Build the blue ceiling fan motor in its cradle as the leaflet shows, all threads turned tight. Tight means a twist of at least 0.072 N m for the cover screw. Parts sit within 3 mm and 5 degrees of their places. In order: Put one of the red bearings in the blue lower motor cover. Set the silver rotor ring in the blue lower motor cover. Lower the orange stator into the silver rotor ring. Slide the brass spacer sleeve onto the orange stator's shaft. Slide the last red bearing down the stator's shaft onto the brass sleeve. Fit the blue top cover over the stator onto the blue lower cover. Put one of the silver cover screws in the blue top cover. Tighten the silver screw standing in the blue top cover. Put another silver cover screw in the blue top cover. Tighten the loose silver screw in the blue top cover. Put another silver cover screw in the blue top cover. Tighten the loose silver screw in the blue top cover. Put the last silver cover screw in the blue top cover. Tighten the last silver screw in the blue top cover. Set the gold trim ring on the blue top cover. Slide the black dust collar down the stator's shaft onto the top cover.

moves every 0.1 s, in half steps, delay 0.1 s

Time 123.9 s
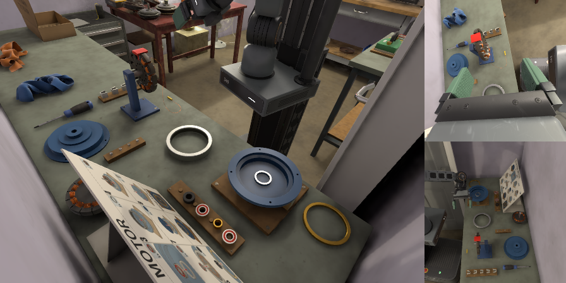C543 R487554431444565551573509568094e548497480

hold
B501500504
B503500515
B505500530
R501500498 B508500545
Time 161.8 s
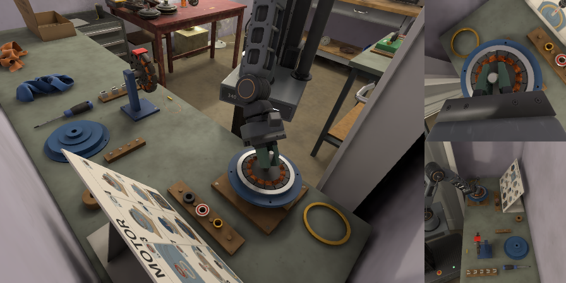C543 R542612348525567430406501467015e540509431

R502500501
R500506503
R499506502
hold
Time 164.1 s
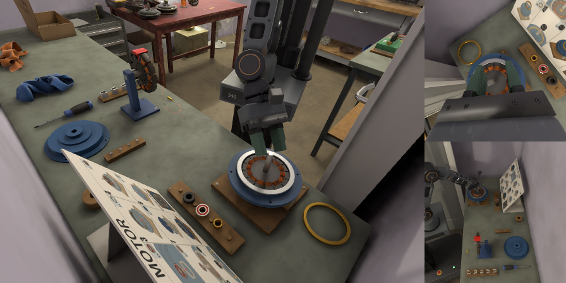C543 R533597338528565429407500464035e539507436

R427532428496492499500
R432542432496492499500
R436552436498492499500
R446564447498494499500
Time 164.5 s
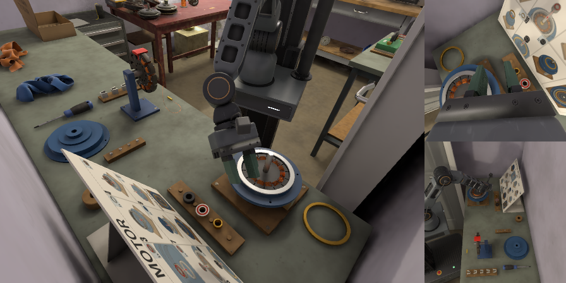C543 R518607324532564431409500458035e528520422

R458572457497496500500
R471578469497498500500
R480580480497498500500
R489568491
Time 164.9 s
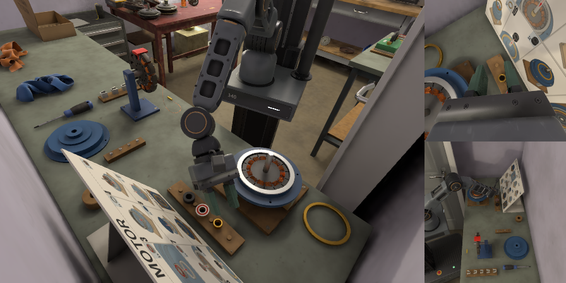C543 R513622318534563430410500456035e522535412

R497550497
R500528500
hold
hold
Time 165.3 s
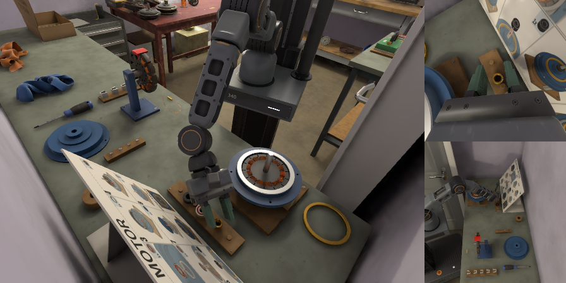C543 R512629318534563430410500456035e521539410

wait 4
R500508500
R500516500501500498500
R500520500
R500516500
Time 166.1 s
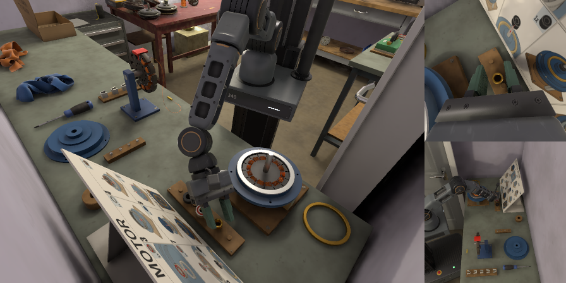C543 R512631318534563430410500456035e520541409

R500510500
hold
hold
R502500501500500500465
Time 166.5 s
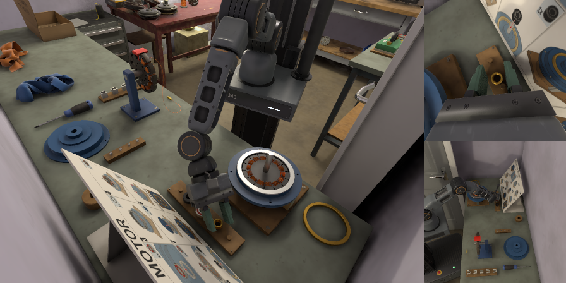C543 R512633318534563430410500456035e520542409

hold
R500500500
hold
hold
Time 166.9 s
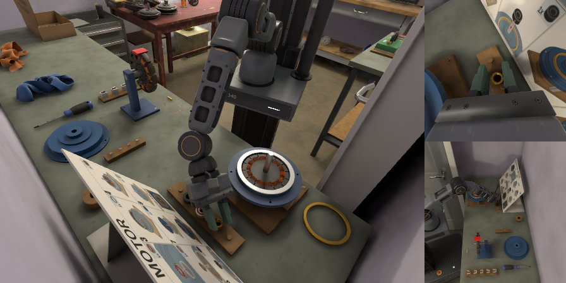C543 R512633318534563430410500456022e520542409

hold
hold
hold
R500476503
R503450505
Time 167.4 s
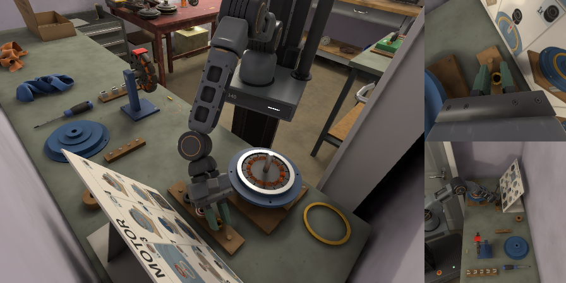C543 R512631318534563430410500456021e520541409

R514426518
R526416531
R537416546500502500500
R543424557
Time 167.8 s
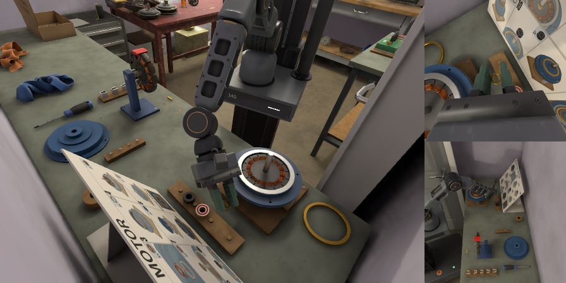C543 R517614324533563430410500457021e525526418

R548432564
R552438568
R555444570
R557448571500500500500
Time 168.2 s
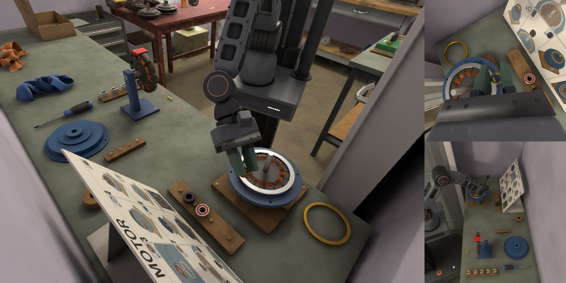C543 R528600339533563430410500457021e533511432

R557456571
R552468568
R539492550501502498500
R523514528
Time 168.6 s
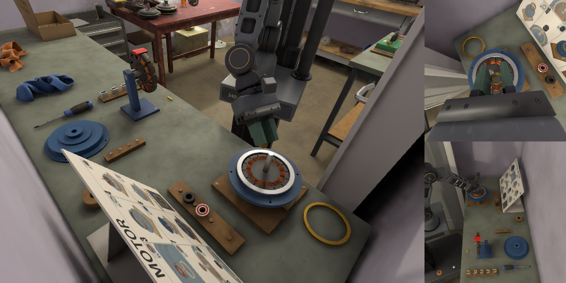C543 R539594352532563429409500458021e540502445

R509516511
R503508503
hold
R500500500
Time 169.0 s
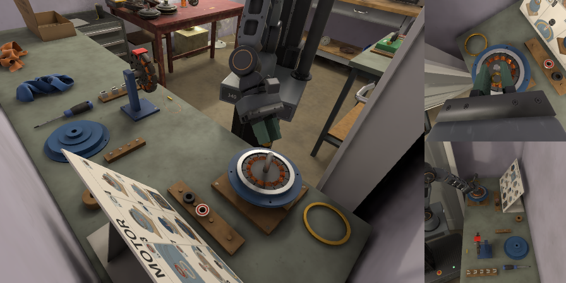C543 R540596354533563430409501459021e540503444

hold
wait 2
R508502485499498502500
R514504472
R514508469
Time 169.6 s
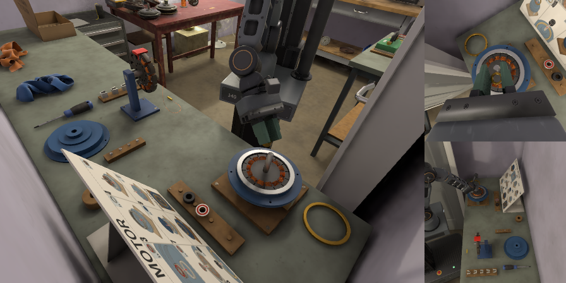C543 R541596352533563429409500458021e541503442

R510510477
R505516488
R501516496
R499510502
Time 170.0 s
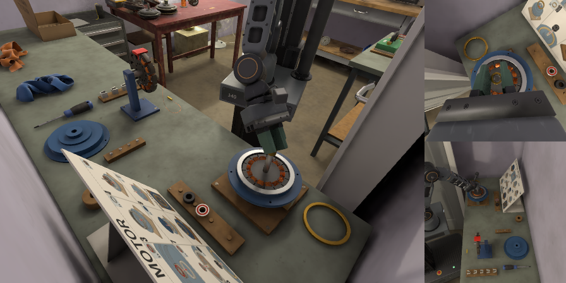C543 R543599348533563430409500458021e540505438

R499504502
hold
hold
R500516500
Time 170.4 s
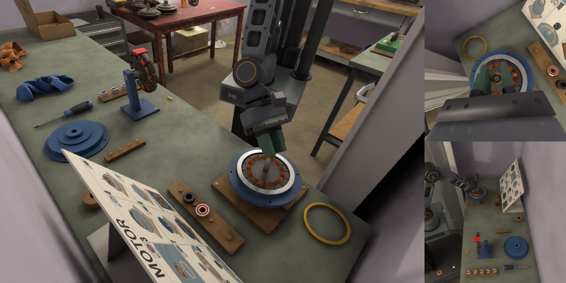C543 R543600348533563430409500458021e540505438

R500534500
R500546500
R500548500
R500542500
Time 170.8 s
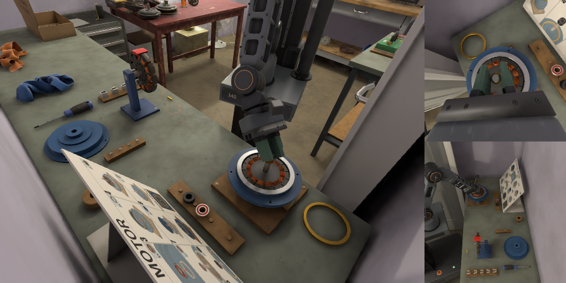C543 R543609348533563430409500458021e539509432

R500534500
R500526500
R500520500
R500512500
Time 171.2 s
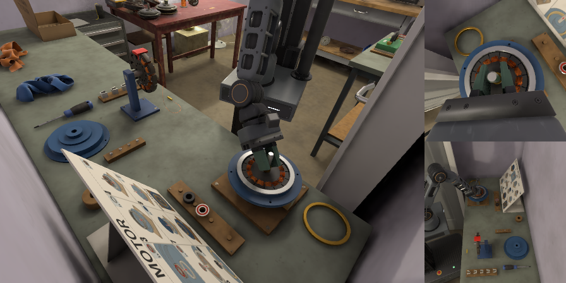C543 R543615348533563430409500458021e538512428

hold
hold
R500500500500500500516
hold
hold
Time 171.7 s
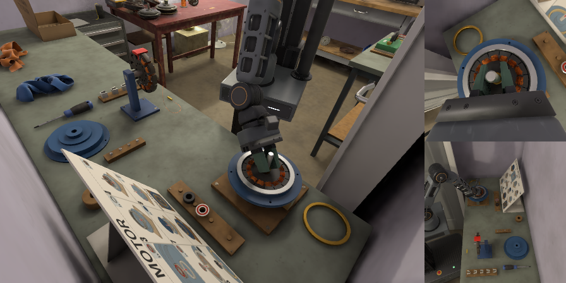C543 R543615348533563429409500458021e538512428

hold
hold
hold
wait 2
R500474500
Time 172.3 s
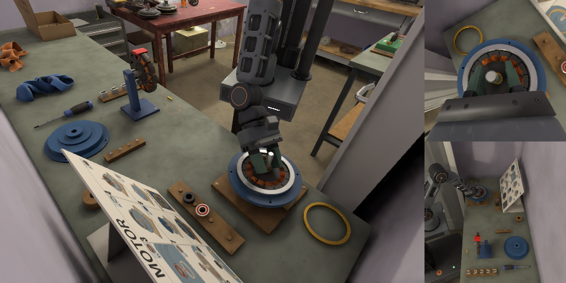C543 R543615348533563429409500458037e538512428

R500446500
R500420500
R491412495500500500509
R460428478503504500500
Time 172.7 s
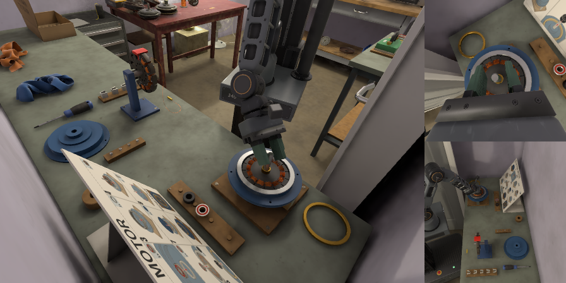C543 R543602348533563429409500458037e540506438

R430456462506508502500
R410484450507510504500
R407502448506510502500
R406516449506510502500
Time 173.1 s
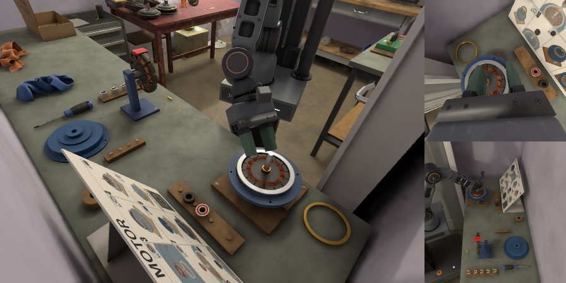C543 R527594339528566430407500463047e535508435

R410528450506510502500
R421546457506510502500
R435564464504508501500
R452576473504506501500
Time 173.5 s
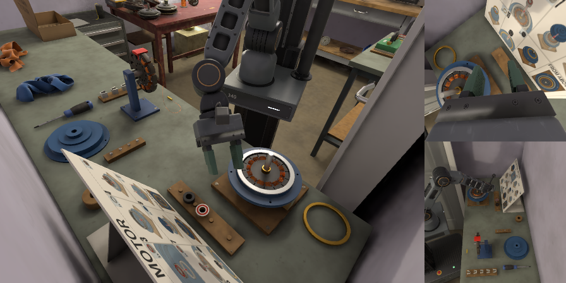C543 R509602329522569432405500469046e526518425

R468582482502504501500
R481584488
R490584494500502500500
R494570498
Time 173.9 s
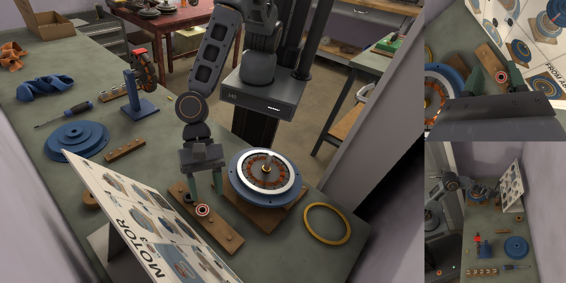C543 R503619326520570432404500471046e520530417

R498552499
R500526500
hold
hold
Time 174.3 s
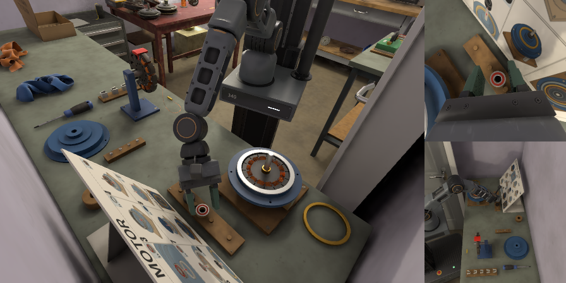C543 R502629325520570432404500472046e519534414

hold
R500500500
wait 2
R499510502
R499520504502502501500
R499522504
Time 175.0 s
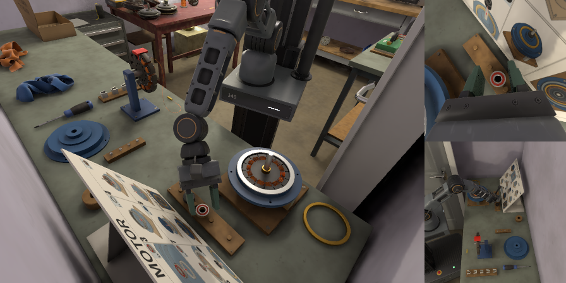C543 R502630326520571432404500472046e519535414

R500518503
R500512500
hold
hold
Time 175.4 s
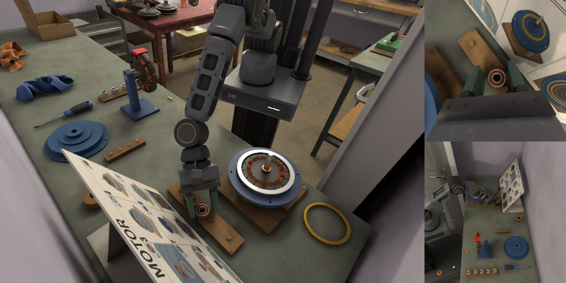C543 R502633326519571432404500473046e519536413

R500498500500500500460
R500500500500500500460
R500500500500500500460
hold
R500500500500500500463
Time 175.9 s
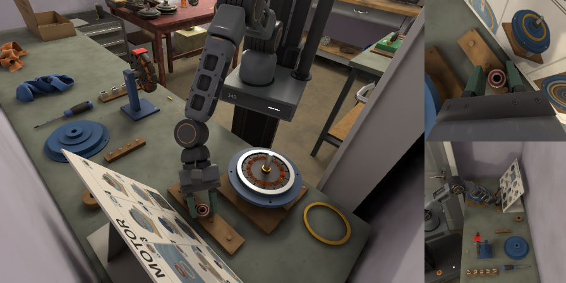C543 R502633326519571432404500473034e519536413

hold
hold
hold
R502476501
R508450507
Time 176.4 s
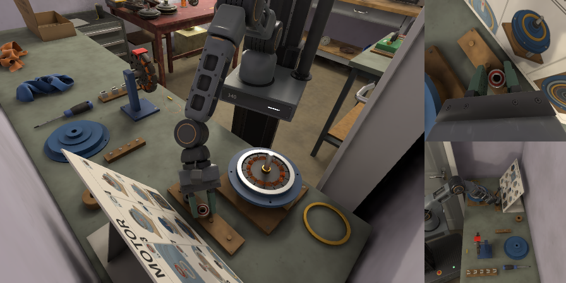C543 R502632326519571432404500473034e519535413

R525430520
R545426534500498500500
R558426543500496500500
R564430548500496500500
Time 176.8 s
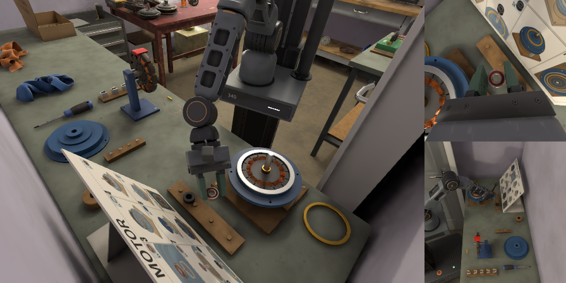C543 R512614334520571432404499472034e526521422

R567436551500496500500
R569438552
R570440554500496500500
R572442555
